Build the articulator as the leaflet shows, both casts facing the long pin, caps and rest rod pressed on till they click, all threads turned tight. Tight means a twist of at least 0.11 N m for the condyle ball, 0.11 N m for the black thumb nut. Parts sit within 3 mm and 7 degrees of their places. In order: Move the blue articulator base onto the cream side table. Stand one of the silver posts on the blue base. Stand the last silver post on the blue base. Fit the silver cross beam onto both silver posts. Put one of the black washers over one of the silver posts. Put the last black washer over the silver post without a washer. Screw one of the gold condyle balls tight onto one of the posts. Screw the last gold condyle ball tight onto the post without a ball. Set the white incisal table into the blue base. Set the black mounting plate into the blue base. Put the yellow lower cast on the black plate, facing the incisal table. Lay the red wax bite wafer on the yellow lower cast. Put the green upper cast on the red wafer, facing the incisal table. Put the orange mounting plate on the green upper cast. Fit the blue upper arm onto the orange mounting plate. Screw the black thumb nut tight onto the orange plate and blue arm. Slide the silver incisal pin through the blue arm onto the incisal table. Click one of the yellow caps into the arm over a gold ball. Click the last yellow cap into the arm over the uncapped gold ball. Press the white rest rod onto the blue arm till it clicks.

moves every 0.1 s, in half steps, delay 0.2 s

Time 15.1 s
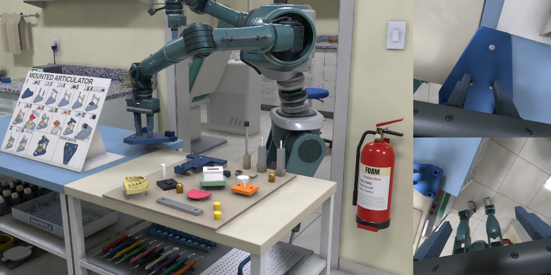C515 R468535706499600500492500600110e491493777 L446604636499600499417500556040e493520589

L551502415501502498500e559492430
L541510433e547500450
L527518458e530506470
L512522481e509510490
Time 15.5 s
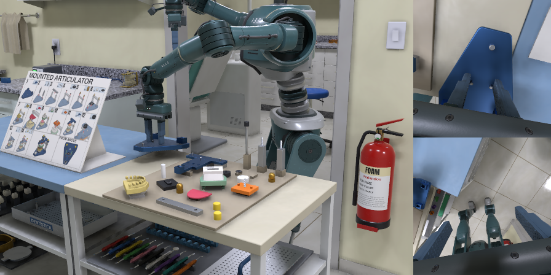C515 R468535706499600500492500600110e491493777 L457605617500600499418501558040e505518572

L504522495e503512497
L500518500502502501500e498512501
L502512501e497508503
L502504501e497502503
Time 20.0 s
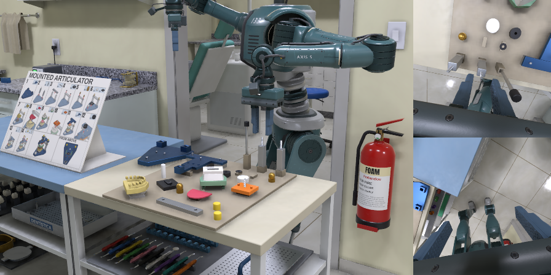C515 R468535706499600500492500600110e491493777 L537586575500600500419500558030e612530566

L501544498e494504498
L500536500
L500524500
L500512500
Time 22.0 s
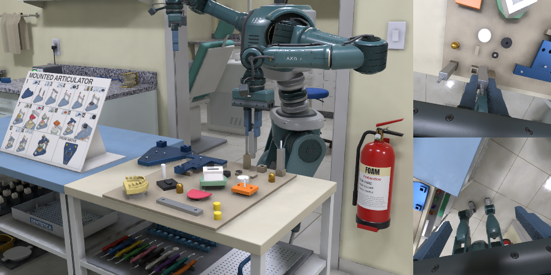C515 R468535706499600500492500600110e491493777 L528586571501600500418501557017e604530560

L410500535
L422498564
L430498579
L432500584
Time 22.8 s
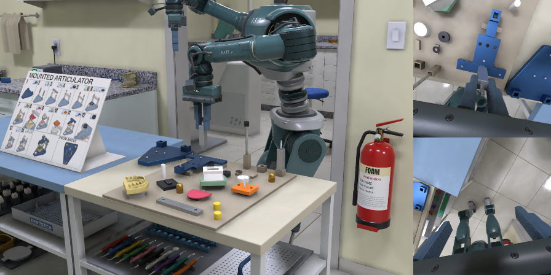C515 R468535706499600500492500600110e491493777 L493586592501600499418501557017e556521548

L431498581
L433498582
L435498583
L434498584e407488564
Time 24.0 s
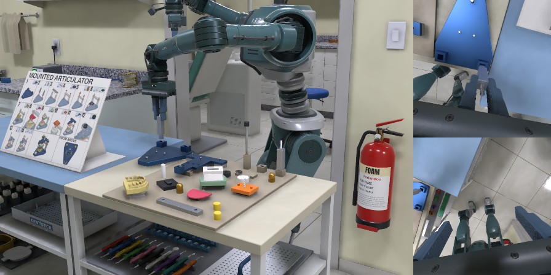C515 R468535706499600500492500600110e491493777 L458589635500600499418501557017e501516577

hold
L502506501500498500500
L502512501502498501500
L502514501
L501514498
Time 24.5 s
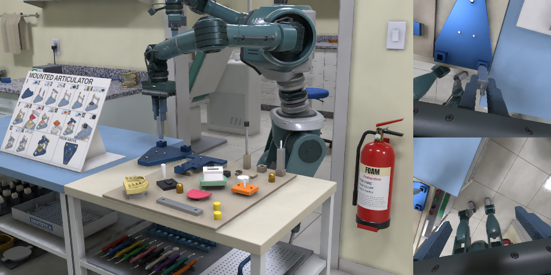C515 R468535706499600500492500600110e491493777 L458589635500600499418500557017e502516577

L500514500
L500516500
L500518500
L500516500
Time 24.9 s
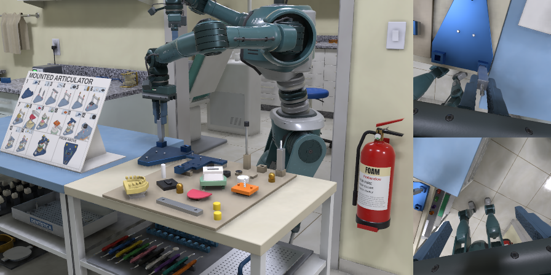C515 R468535706499600500492500600110e491493777 L458592635500600500418500557017e502518576

L500510500
hold
hold
hold
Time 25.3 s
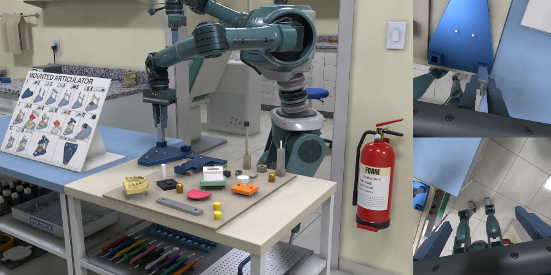C515 R468535706499600500492500600110e491493777 L458595635500600500418500557017e501520577

L500502500500500500510
hold
hold
hold
hold
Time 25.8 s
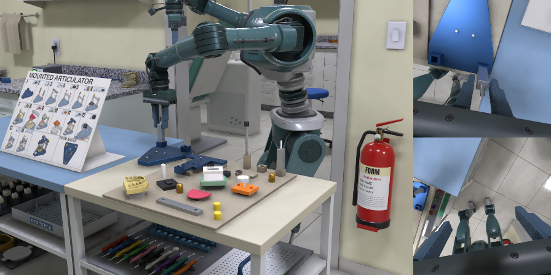C515 R468535706499600500492500600110e491493777 L459596635500600500418500557027e501520577

hold
L500476500
L501450496500502500500e509470490
L514432483500510500500e521458479
L531430466500522500500e536464465
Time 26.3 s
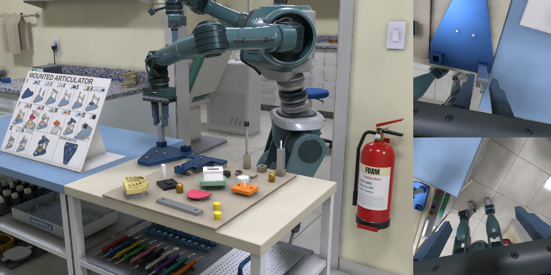C515 R468535706499600500492500600110e491493777 L458592635499600500418499557027e501519577

L551452442500530500500
L564478428500536500503
L569496419500538500500
L571502417500538500500
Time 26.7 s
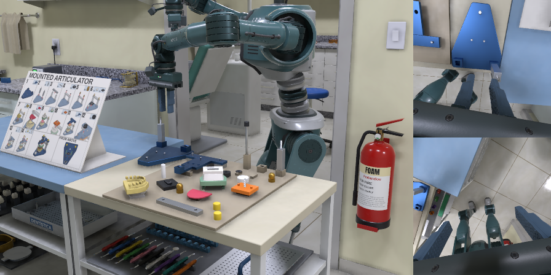C515 R468535706499600500492500600110e491493777 L466580626499600500429499570027e509512569

L573504418498538499500
L573504418499538498500
L571504419499538498500
L569504419498538499500
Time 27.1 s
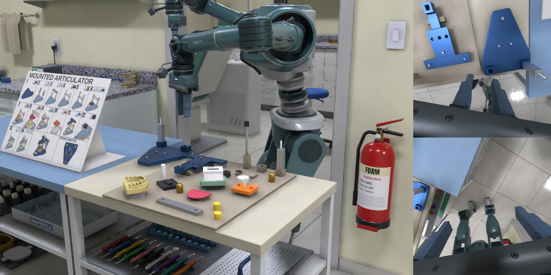C515 R468535706499600500492500600110e491493777 L482580609499600501451499587030e530515555

L571502419500538500500
L571502417500536500500
L571504419498536499500
L571504419499538498500e613530514
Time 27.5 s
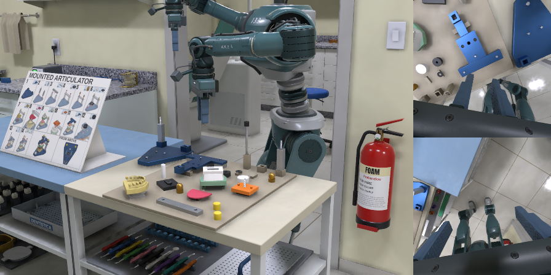C515 R468535706499600500492500600110e491493777 L497581591499600501478499597030e555520548

L571502419499540498500e611534521
L569502419498538499500
L571502419498538499500
L575504425498538499500
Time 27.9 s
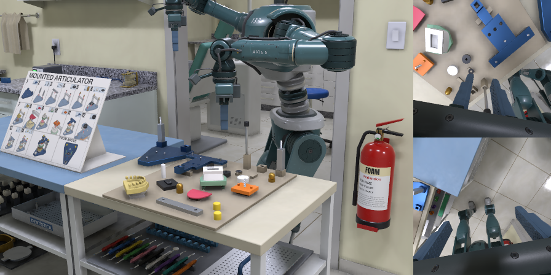C515 R468536706499600500492500600110e491493777 L512581574500600501505499600030e581527550

L585502449498538499500e593520552
L597502477498538499500e595522565
L600504508498538499500e594516575
L596506527499538498500
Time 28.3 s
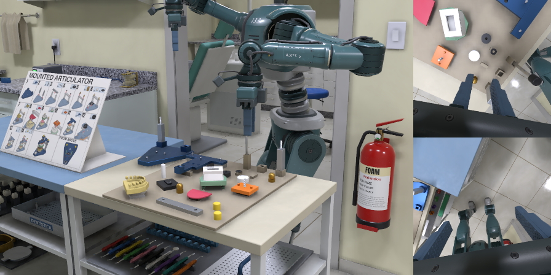C515 R468535706499600500492500600110e491493777 L530582561500600500533500595030e602531559

L574514531501532498500e573484568
L550522522500522500500e545470550
L524518510500512500500e520472523
Le506490506
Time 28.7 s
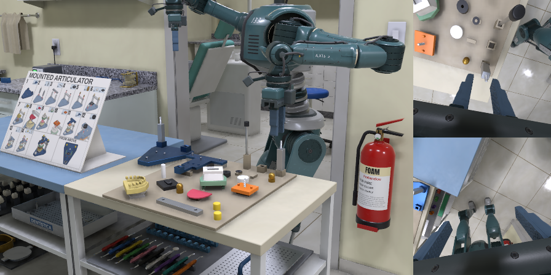C515 R468535706499600500492500600110e491493777 L548584565500600500555500584030e621532575

hold
hold
L500516500
L500534500
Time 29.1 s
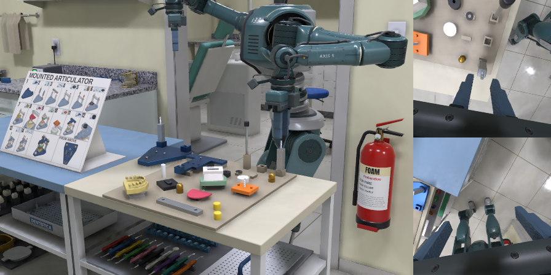C515 R468535706499600500492500600110e491493777 L550586566500600500558500582030e624529579

L501544498e494486492
L501546498e490474486
L500536500e491480489
L500524500e494484492
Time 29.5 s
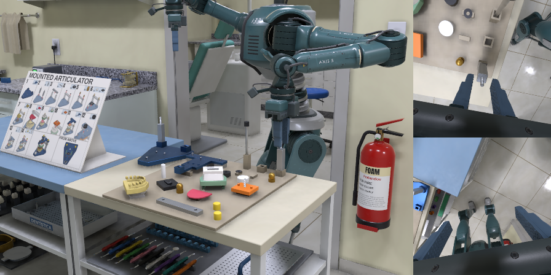C515 R468536706499600500492500600110e491493777 L550593566501600500558500582030e623527578

L500512500e495488494
L500504500e497494497
Le498500499
L500500500500500500470
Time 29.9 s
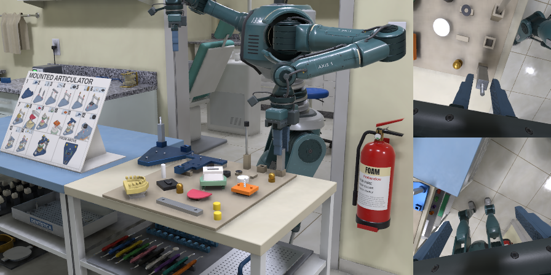C515 R468536706499600500492500600110e491493777 L550598566501600500558500582030e622524576

hold
hold
hold
hold
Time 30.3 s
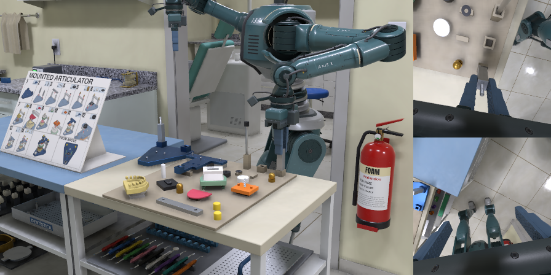C515 R468535706499600500492500600110e491493777 L550598566501600500558500582018e622524575

hold
L500482500
L498464499
L485450493e494496492
L468448488e477502474
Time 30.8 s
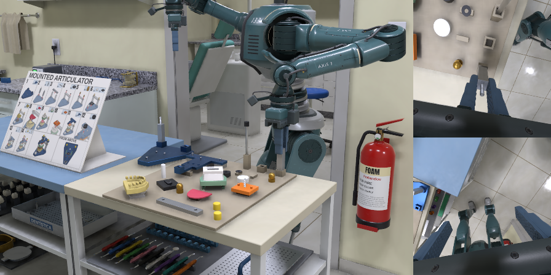C515 R468535706499600500492500600110e491493777 L550596566501600500558500582017e622523576

L438464477e450506445
L413480469e419510425
L399492482e405504421
L398498504e400502432
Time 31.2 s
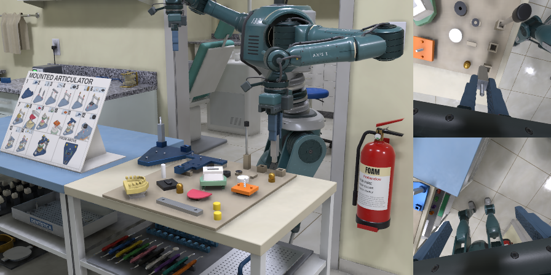C515 R468535706499600500492500600110e491493777 L543587563500600500558500582017e617523570

L412500542e406502446
L426498569e410498458
L435498583e409494464
L436498585500500500500e399496469
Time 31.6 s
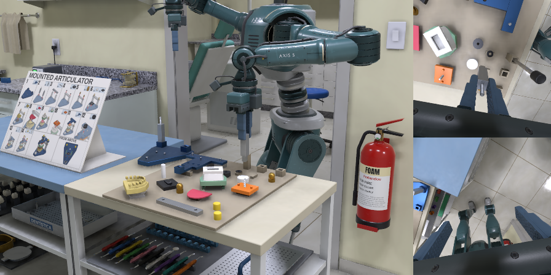C515 R468535706499600500492500600110e491493777 L522586564501600500557500582017e596524555

L438500588
L436498587
L438500588
L438498588
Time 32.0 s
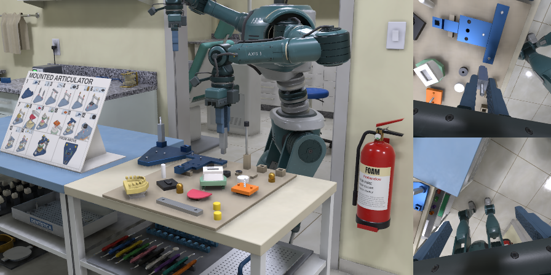C515 R468535706499600500492500600110e491493777 L508586582501600499558500582017e574523548

L436498587
L436498585e377492527
L436502585e384492538
L439506582e393494542
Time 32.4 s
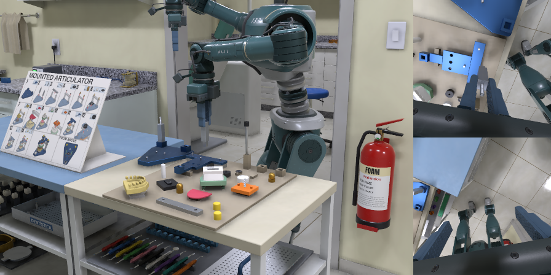C515 R468535706499600500492500600110e491493777 L494585601501600499557500582017e547522549

L453514563
L470520543
L485516521
hold
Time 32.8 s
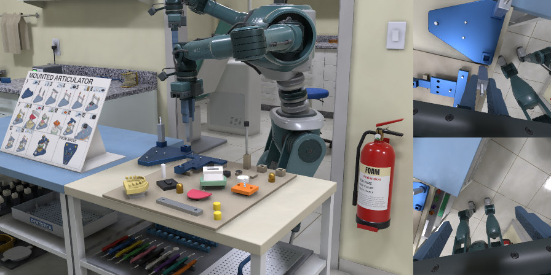C515 R468536706499600500492500600110e491493777 L482587618501600499558500582017e524521557

hold
hold
L500506500
L500512500
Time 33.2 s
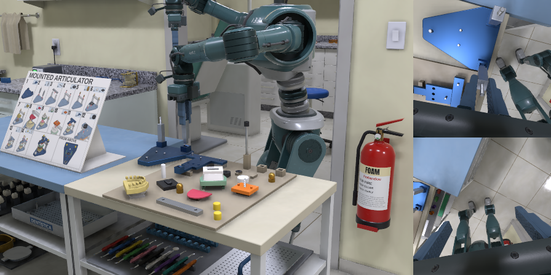C515 R468535706499600500492500600110e491493777 L480589621500600499558500582017e521522559

L500514500498500499500
L500512500
L498514499
L500516500
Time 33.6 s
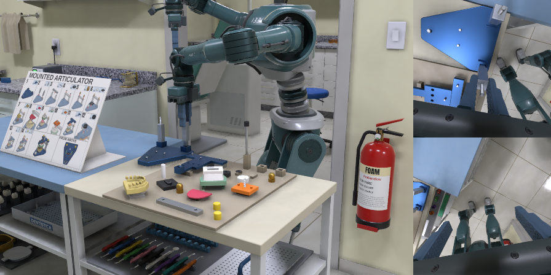C515 R468535706499600500492500600110e491493777 L480591621501600499558501582017e520522560

L500518500
L500516500
L500510500
hold
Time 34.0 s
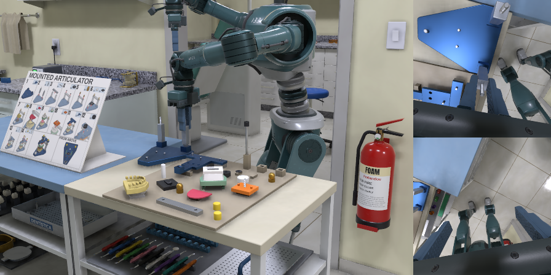C515 R468535706499600500492500600110e491493777 L480594621500600499558501582017e520524560

hold
L500502500500500500510
hold
hold
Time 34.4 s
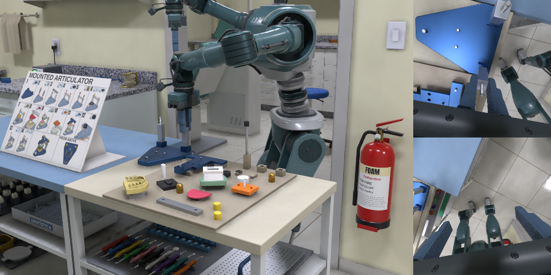C515 R468535706499600500492500600110e491493777 L480595621500600499558501582017e520524560

hold
L500500500
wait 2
L500478500
L501454496
L500436479
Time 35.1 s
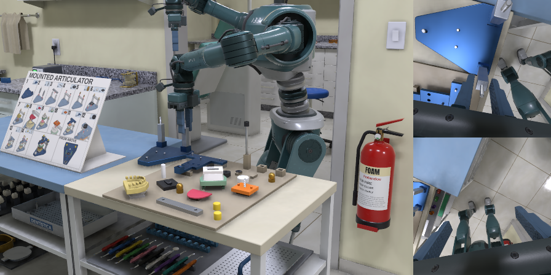C515 R468535706499600500492500600110e491493777 L480596621500600499558501582027e520524560

L502436459501502498500
L501462429
L502494406500502500500e571496467
L503514396e574498470
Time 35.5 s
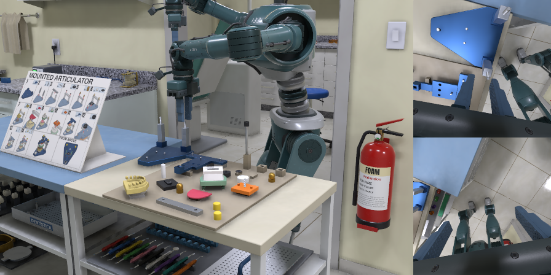C515 R468535706499600500492500600110e491493777 L480584616501600499558501581027e525520557

L501520396500502500507
L501522396
L501522396
L501522396
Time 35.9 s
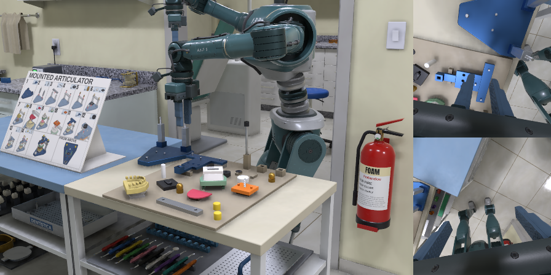C515 R468536706499600500492500600110e491493777 L480585595501600499559500581027e539520551

L501522396499502502500
L502522398
L502520398498502499500
L501520396
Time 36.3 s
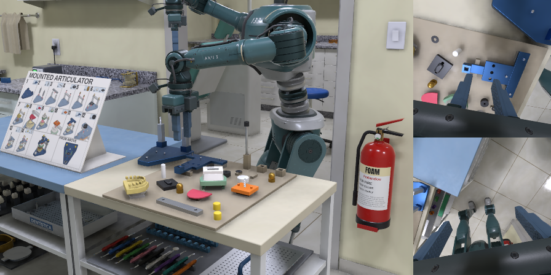C515 R468535706499600500492500600110e491493777 L481590573501600499560500580034e550522548

L501522396
L501522396499502502500
L500520398
L500520398
